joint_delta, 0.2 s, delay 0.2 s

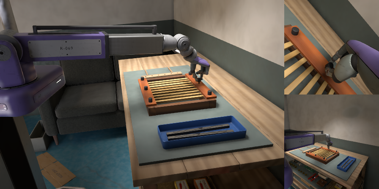R joints -27 84 213 3 -47 -5, 756 379 90, 0 0 -100, 86 51 0, 0, tips 15 36 121, 16 62 122, 7 34 81, -8 30 74, -17 31 65. Torso joints 686. Base. Camera 663 -749 521, -16 90 -41, 99 14 -7

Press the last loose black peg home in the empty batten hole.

R500495501500505500501t504528486i506471488m500498494r500498494l501499495 B500500500
